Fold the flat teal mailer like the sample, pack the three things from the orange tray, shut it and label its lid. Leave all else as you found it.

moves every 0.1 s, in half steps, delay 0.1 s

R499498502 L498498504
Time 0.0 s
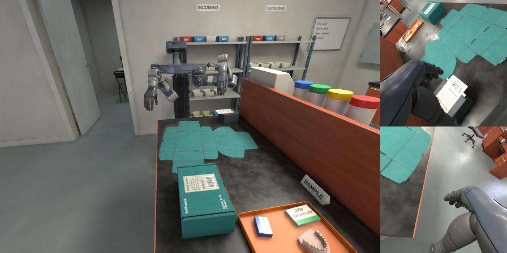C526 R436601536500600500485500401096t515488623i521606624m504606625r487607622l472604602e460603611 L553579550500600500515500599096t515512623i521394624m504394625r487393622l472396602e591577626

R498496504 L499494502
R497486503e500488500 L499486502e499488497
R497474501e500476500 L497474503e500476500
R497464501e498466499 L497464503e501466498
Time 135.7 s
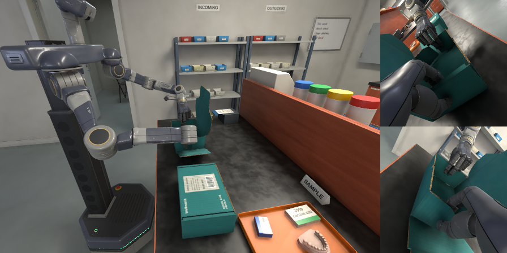C526 R495620435500595532498468595000t515542625i523556626m507555626r490543556l478542551e429574368 L489617494508597476485525596005t516464623i524444625m506444624r490455556l478458551e422568576

Li499503499m500502499
Lt500490497
hold
Lt500491498
hold
Rt503513495i498489495 L497544503t501489497i500504499r500501500
Rt503514494i498488495m499493496 L497534503t501485495i499505498m500504498
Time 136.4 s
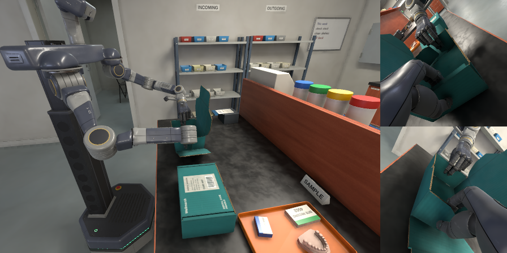C526 R495620434500595532498468595000t515542625i523556626m507555626r490543556l478542551e428574368 L489617494509597476485525596006t516465624i523444625m506444624r490456556l478458551e422569576

Rt503515494 L497522503t501484495i499506498m500505498
L497510501
Rt503514495m499492497 L499500502499500508500
R496502505 L503498503498504506500
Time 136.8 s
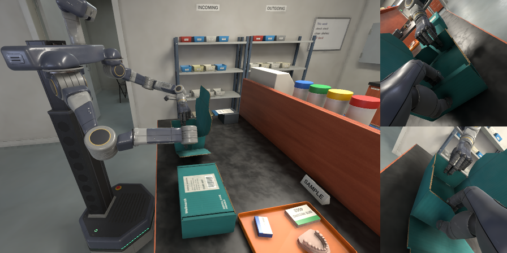C526 R495620434499595532498468595000t515543624i524556626m507555626r490543556l478542551e428574368 L489617494507597477485524596005t515464624i523444625m506444624r490456556l478458551e422568576

R492502508 L507498503498506504500t502483494i499508497m500507497
R490502509502502501500 L507500503498508504500
R488502508 L509500504498508504500e519492491
R488502508 L507500503498508504500
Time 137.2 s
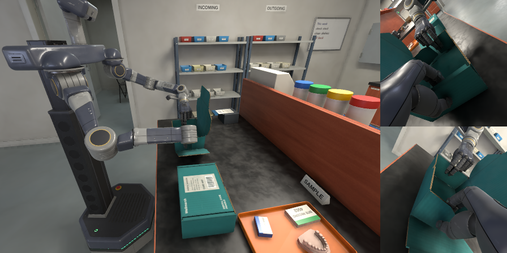C526 R494620436499595532498467595000t515542624i524555625m507555626r490543556l478542551e427575368 L490617495504597477489524596005t515464624i524444625m507444625r490456556l478458551e424568575

R490502509500502500500 L509500504499508502500
R492502510 L509500504499508502500
R491502511 L509500504499508502500
R489502511 L509500504499508502500
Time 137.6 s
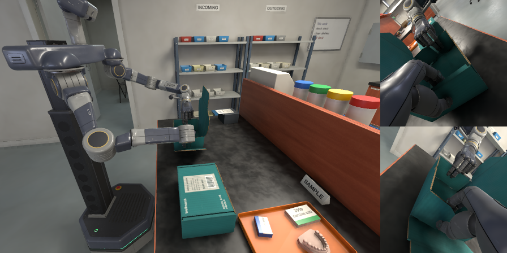C526 R493621437500595532500468595000t515542624i524555625m507555626r490543556l478542551e426576367 L493617496502597476495524597005t515464624i524444625m507444625r490456556l478458551e428567573

R490502509500502500500 L508500501499508502500
R492502510 L508500501499508502500
R492502510 L507500503499508502500
R492504508498500499500e503496499 L506500502
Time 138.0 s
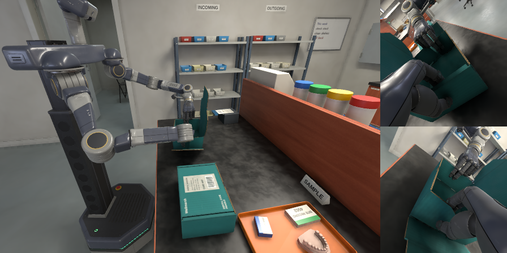C526 R492621439500595532501468595000t515542624i524555625m507555626r490543556l478542551e425577367 L495617497501597476501524597005t516464624i524444625m507444625r490456556l478458551e431566570

R496508505496500500500
R497508503496500500500
R497510503494500500500
R496512500493500501500
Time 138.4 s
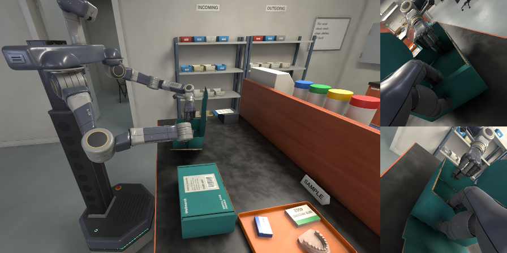C526 R491621440500595530501470595000t515542624i524555625m507555626r490543556l478542551e426576367 L496617497500597476503524597005t515464624i524444625m507444625r490456556l478458551e432566570

R496514500493500501500
hold
R496514500
hold
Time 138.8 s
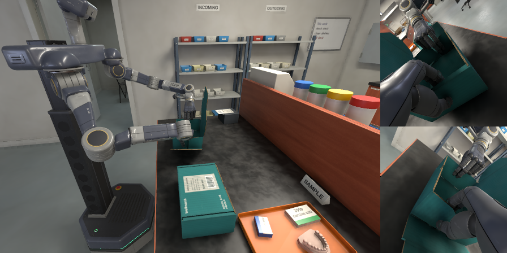C526 R491622440501596526501474596000t515542624i524555625m507555626r490543556l478542551e426575366 L496617497500597476503524597005t515464624i524444625m507444625r490456556l478458551e432566569

hold
R496508500497498503500t502507498i499494498m499496498
R496500498495498502500t500499500i500499500m500499500
R496494498495500502500t500499500i500502500m500502500
R496490498496500500500t500498500i500503500m500503500
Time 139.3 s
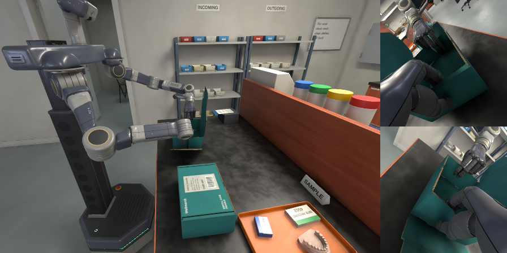C526 R491621440500597524501476597000t515541625i524556626m507556627r490543556l478542551e427574366 L496617497500597476503524597005t515464624i524444625m507444625r490456556l478458551e432566570

R496490500t500497500i500504500m500504500
R497492501t500491500i500507500m500507500r500499502l500499501
R498490499496500500500t500484500i500514500m500513499r501497503l501498505
R498484499493500501500i500510500m499511499r500498506l500499503
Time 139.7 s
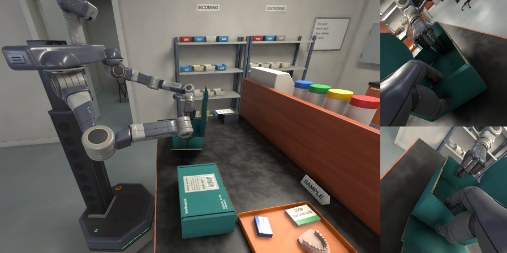C526 R491620440500598522501478598012t515535625i524562626m507562627r490542557l478541551e427573366 L496617497500597476503524597005t516464624i524444625m507444625r490456556l478458551e432566570

R497482501491500501500r500499504l501499506
R502482501490500498500r500500503
R513486501489500489500r500500502l501499504e514476497
R523492501489500480500r500500502 Lt503482494
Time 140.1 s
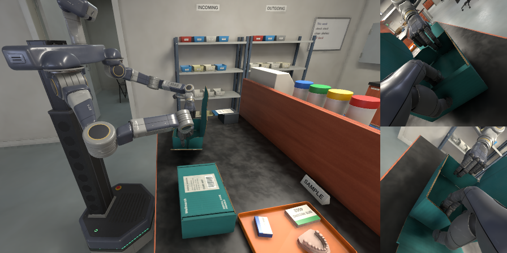C526 R492616439501599515501485599032t515524624i524570626m506571626r490540562l479540558e429569365 L496617497500597476503524597005t516464624i524444625m507444625r490456556l478458551e432566570

R527496503488498476500m500499500r500500502
R529496503487498475500r500500502
R530494501487498475500r500500502
R527494503488498476500
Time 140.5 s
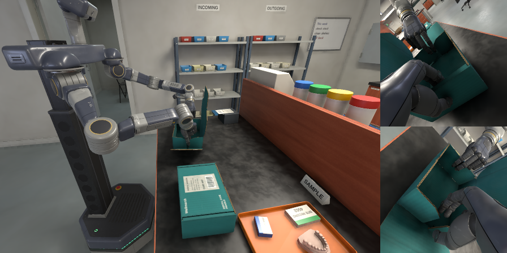C526 R499615439519598505498495600032t515523624i524570626m506570626r490540565l479539559e432565365 L496617497500597476503524597005t516464624i524444625m507444625r490456556l478458551e432566570

R516498502493500486500
hold
hold
R498498499
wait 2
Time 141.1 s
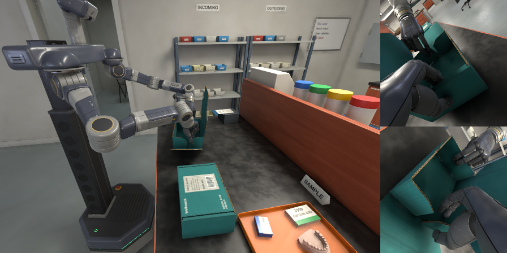C526 R503615439527596501497500600032t515523624i524570626m506570626r490540566l479539559e433564365 L496617497500597476503524597005t516464624i524444625m507444625r490456556l478458551e432566570

R497500501501502498500t500506500i500494500m500494500
R498500504500504500500
R498500506500504500500i500493500m500494500
R498498506498504499500t500505500i500493500m500494500
Rt500504500i500493500m500494500
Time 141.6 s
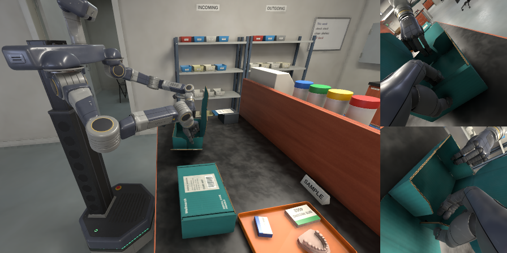C526 R503615440527596500500500600021t515529625i524564626m506564626r490540566l479539559e433564365 L496617497500597476503524597005t516464624i524444625m507444625r490456556l478458551e432566570

R499498502t500505500i500493500m500494500
R497500501t500505500i500493500m500494500
Rt500505500i500493500m500494500e504496502
Rt500505499i499494499m500494499
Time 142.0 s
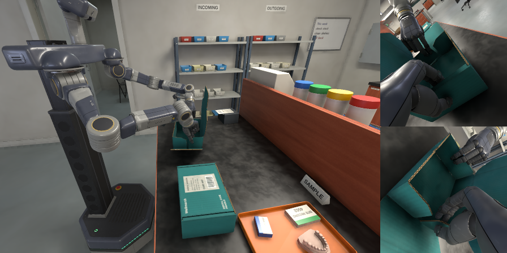C526 R503615441527596499501501600008t515534625i524556626m506557626r490540566l479539559e433564365 L496617497500597476503524597005t516464624i524444625m507444625r490456556l478458551e432566570

Rt500506500i499496499m500495499
Rt500502499i499497499m500499499
Rt501511496i499493497m499495497r500500499l500500499
R496502500501502498500t502520492i497489496m499491495r500500497l500500497
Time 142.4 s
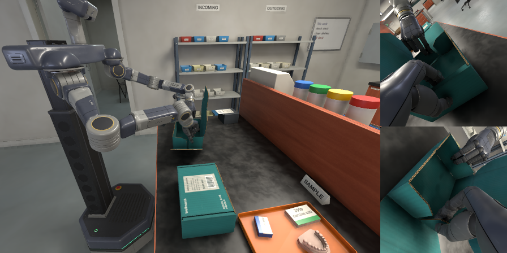C526 R502615440527596499501501600000t515537625i524551626m507553626r490540566l479539559e433563365 L496617497500597476503524597005t516464624i524444625m507444625r490456556l478458551e432566570

R493506501502502496500t503526489i496487495m499488494
R493506501t503525489m499489494r500500497
R493508501499502497500i497487494r500500497l501501498
R494510500499502497500t504525489l501501498
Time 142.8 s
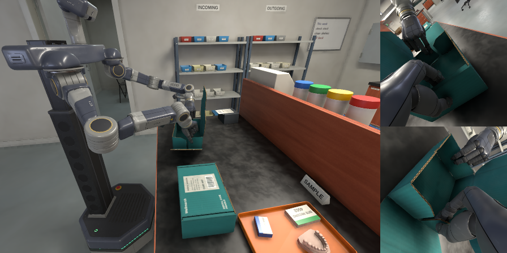C526 R502616441529596500502500600000t514538624i523550625m506551625r490540562l479539556e432564364 L496617497500597476503524597005t516464624i524444625m507444625r490456556l478458551e432566570

R494512500499502497500r500500497l501501498
R496514500i494489495l500500498
R497516501r500501497l500500498
R498514499500500500500
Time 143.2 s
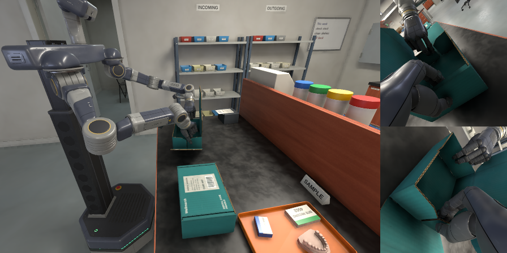C526 R501617441531595499503500600000t515538624i525549625m506551624r490540559l479540553e431565364 L496617497500597476503524597005t516464624i524444625m507444625r490456556l478458551e432566569

Rm499491495l500501498
hold
Ri496487494r500501499
hold
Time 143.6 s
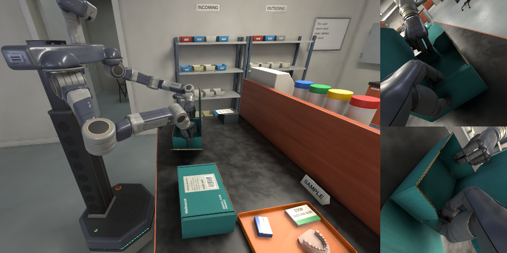C526 R501617441531595499503499600000t514538624i523550625m504551624r490541557l478541551e430566364 L496617497500597476503524597005t516464624i524444625m507444625r490456556l478458551e432566569

hold
Rr499501499
L500508500501500503500
L500518500t504483494i498507498m499506497
L499528502
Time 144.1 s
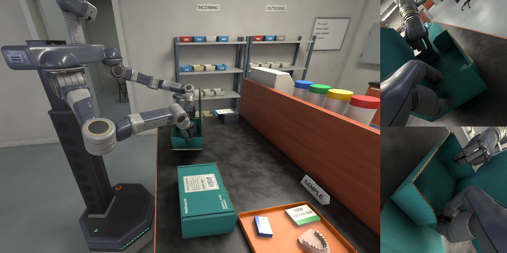C526 R500617441531595499503500600000t513538624i521550625m504551624r490542556l478541551e430566364 L496617497500597476503524597005t516464624i524444625m507444625r490456556l478458551e433566569

L499534502t501485495m499505498
L499536502
hold
hold
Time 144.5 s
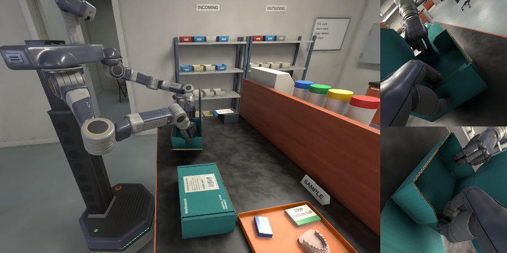C526 R500617441531595499503499600000t513538624i521550625m504551624r490542556l478541551e430566364 L496617497502597475504524597005t516464624i523444625m506444625r490456556l478458551e432567569

L497538501
L499542502
L500546500
L500548500
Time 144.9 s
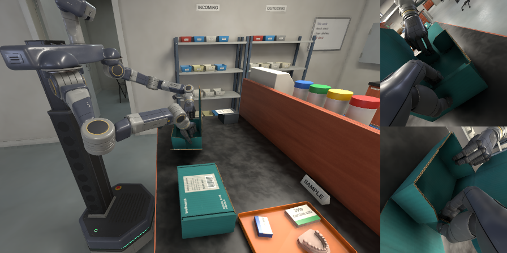C526 R500617441531595499503499600000t513538624i521550625m504551624r490542556l478541551e430566364 L496618497502597475504525597005t516464624i523444625m506444625r490456556l478458551e432567569

L499548502
hold
hold
R502506501 L497524501e506498496
R499502502 L498504504e506490502
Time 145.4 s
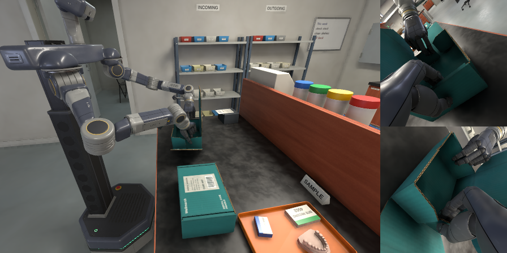C526 R500617441532595499503499600000t513538624i521550625m504551624r490542556l478541551e430566364 L496618497503597475504525597005t516464624i523444625m506444625r490456556l478458551e432567569

R499502513t505525489i498486494m502491496r500501499 L499500513e501494503
R496500524 L499500528
R495502533 L496500535
R497502533i501484494e519494517 L496500535
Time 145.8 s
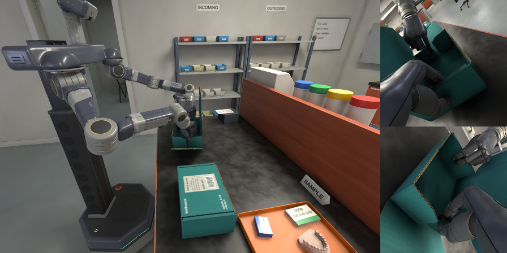C526 R501617444531595499503500600000t513539624i518551625m506551625r490543556l478541551e432565365 L496618500500597477503523597005t516464624i523444626m506444625r490456557l478458551e432566570

R498500532e519492517 L497500533
R497502529e517496516 L499500530
R497502518t503525489i494488495 L499500517
L498500506
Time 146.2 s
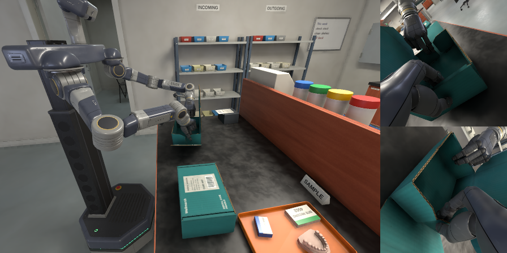C526 R500617451531595499504500600000t515538624i527549625m507551625r490543556l478541551e435564368 L496617507500597476503523597005t516464624i523444626m506444625r490456557l478458551e430565572

hold
R498502499
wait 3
Rt505525489i497487494 L499502497
hold
hold
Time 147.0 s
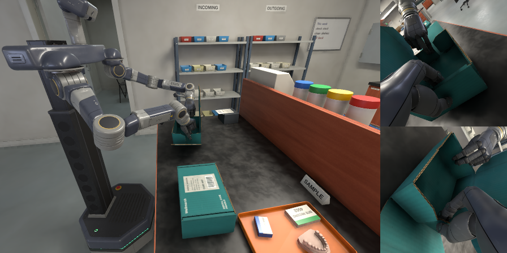C526 R500617452531595499503500600000t513538624i522550626m507551625r490543556l478541551e436564368 L496617508499597477503523597005t516464624i523444626m506444625r490456556l478458551e430565572

Rt504518493i500489495m499493497 L499500497t501490497i499505498m500504498
R498498499t501505498i501496499m499498499 Lt500497499i500501499m500501499
R498496499t500499500i500501500m500501500 L499498497t500501500i500499500m500499500
R498494499t499498500i499502500m500502500 Lt500502500i500498500m500498500
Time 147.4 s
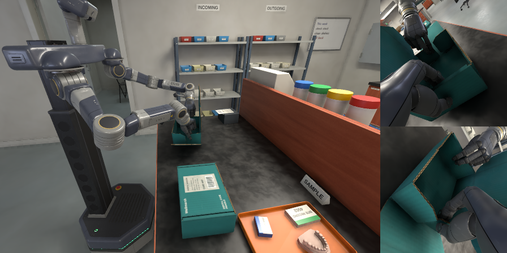C526 R500617452531595499503500600000t514537624i522551626m507552625r490543556l478541551e436564368 L496617508499597476503524597007t516465624i523443625m506443625r490456556l478458551e430565572

Rt500497500i499504500m501503500 L496496498t500503500i500496500m500496500
R496488498t500497500i500507501m500506500r500500501 L496492498502500501500t500504500i500495500m500495500r500500501
R486456498t501488500i501521499m500514500r500499502l501498503 L494476498513496499500t500512500i500487500m500488500r500500503l500501501
R476424496503500503500t502485500i501520499m499516500r500498506l500498505 L491460496524492499500t500510500m500489500r500502505l501502505e508450518
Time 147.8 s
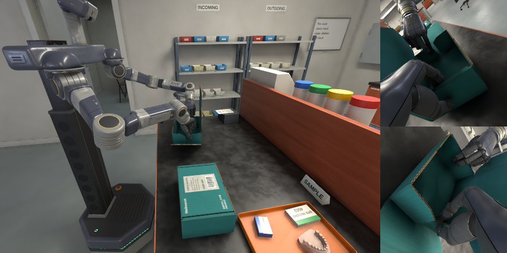C526 R500614451530595499503500600007t513533624i521552626m508556625r490543556l478541551e436564368 L496616508499598478502522598016t515469625i523438626m506438625r490456557l478458551e430565572

R471418477509500515500t502490500i502516498r500499504 L487448495530492500500r500504505l500502504e515434517
R473426456515500526500t501497500r500497504 L487446488530494500500r500502505l501501506e521432507
R478440437520498534500t500501500r500498504l501500502 L490458461522496500500r500501504e530448491
R484456424524498536500i501500500 L491476433511494500500r500500502l501500504e535472478
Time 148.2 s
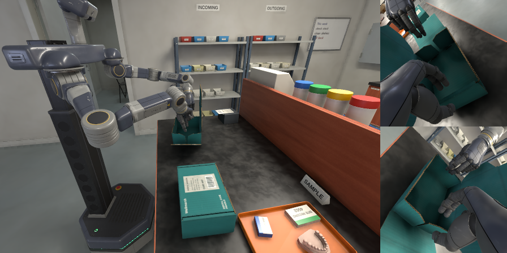C526 R494597445518598507504492600035t515521624i523572625m507571625r490540562l478539556e433558362 L494605506500600500497500600034t515478625i523429625m506429625r490460563l478461557e432552576

R489474411526500526500l501500502 L495504424502494501500r500500502l500500502e530496474
R492488404524502514500r500501501l500500502 L497532434496494500500e525518471
R493498402522504505500r500501501 L497562460r500500501e512538477
R494504404520506499500r500501501 L496580488e501546483
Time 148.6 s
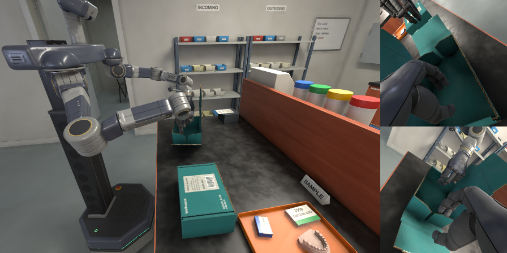C526 R491592426502597526506474596034t515522624i524571625m507571625r490540565l479539558e424561357 L493609491500600501493499600035t515478625i523428625m506429625r490460566l478461559e438550571

R495510407520506499500 L497578501e495546487
R497522412520504499500r500500501 L498562504e496534490
R498550436518502499500 L497534501
R497576466518502499500 L498510499
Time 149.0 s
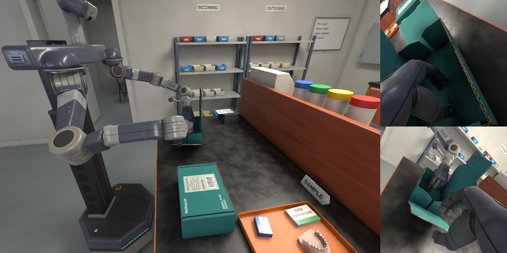C526 R490596407505591541510459591034t515522624i524571625m507571625r490540566l478539559e415568354 L493624491499600500493499600035t515478625i523428625m506429625r490460566l478461559e438559568

R496580488513502499500
R497566497509500499500e505524519
R497536501e507508509
R499510502e506500502
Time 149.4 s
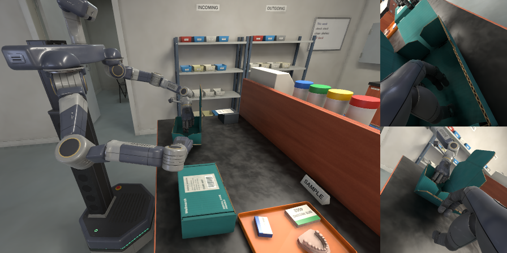C526 R490612404505587550510450586034t515522624i524571625m507571625r490540566l478539559e413576358 L493625491500600501493499600035t515478625i523428625m506429625r490460566l478461559e438559568

R497500501500500500500
R497498501
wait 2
L499498502
R500498500 L498498504
hold
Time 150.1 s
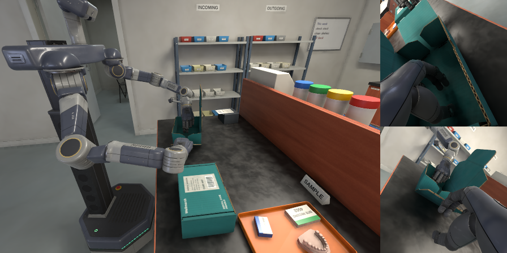C526 R490612404505587550510450586034t515522624i524571625m507571625r490540566l478539559e413576358 L493625491500600500493500600035t515478625i523428625m506429625r490460566l478461559e438559568

hold
hold
R497502527 L498512499
R496504552501500498500 L500524500
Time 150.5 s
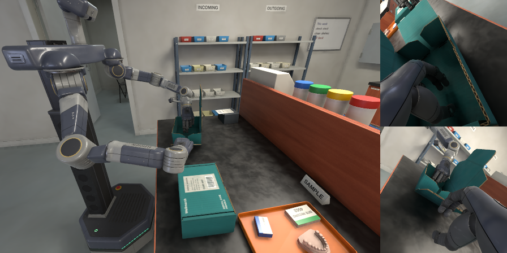C526 R491612404505587550510450586034t515522624i524571625m507571625r490540566l478539559e413576358 L493625491500600500493500600035t515478625i523428625m506429625r490460566l478461559e438559568

R496490557505500498500 L499518502
R499474549511500500500e501508507
R502470548513500499500e506506507 Lt499498500
R503472551513496499500
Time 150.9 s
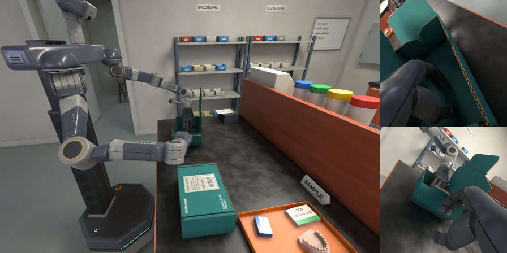C526 R490609416506584554510445583034t515522624i524571625m507571625r490540566l478539559e413579361 L493626491500600500493500600035t516479624i523429625m506429625r490460566l478461559e438561567

R501476555515496500500
R501482556516496498500 Li501500500
R502492557516496498500
R502502557515494500500e516514524 Lt499497500
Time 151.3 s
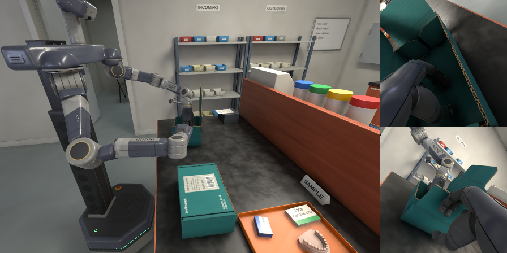C526 R490604429505577564506436577034t515522624i524571625m507571625r490540566l478539559e415582364 L493626491500600500492500600035t516479624i524429625m506429625r490460566l478461559e438561567

R502510557513496499500e516512524 Lt498497500
R501514556510498498500
R501512546504498500500m499501500
R500506532 Li500500501m500500501
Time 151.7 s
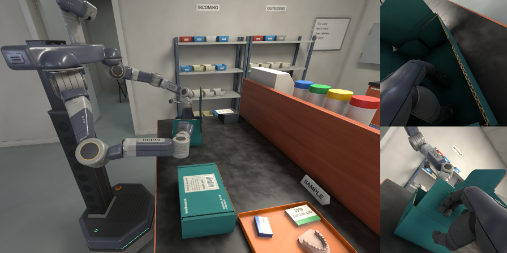C526 R491606441503571570504430571034t515522624i524571625m507571625r490540566l478539559e418586370 L493626491500600501492499600035t516479624i524429625m506429625r490460566l478461559e438560567

R499502528m499501501 Lt497497500
R499502528m500501501
R499506528498500499500 L497518503t497496499
R500508530496500500500i500503501
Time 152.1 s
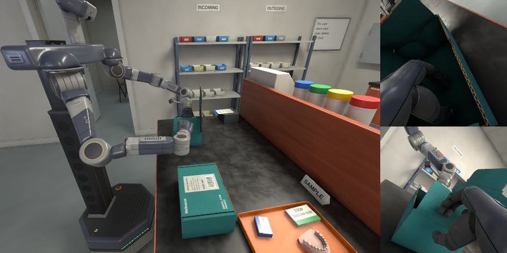C526 R491607447503571571504429571032t515522624i523568624m506570625r490540566l478539559e419587372 L493626491500600500492500600035t516479625i524429626m506429626r490460566l478461559e438561567

R504512532489500500500i500504501 Lt497495499i500499500
R506516528480500501500i500504501m501503501e519482495
R504514521467500501500i500501500m501504501e527464483 Lm501498500
R501510518454500502500i500499500e536450476
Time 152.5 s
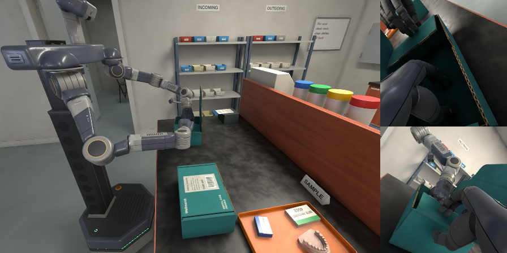C526 R492609452503578563504437578035t515522624i523572626m506571625r490540566l478539559e421586373 L493626491500600500492500600033t514477624i524429625m506429625r490460566l478461559e438561567

R500508515447500502500m500501501e545438480
R501510513446500504500e552430489 Lt498498500i499499500
R501512513446500504500e558426500 Lt499499500
R499512513447500502500m500498500e560426512
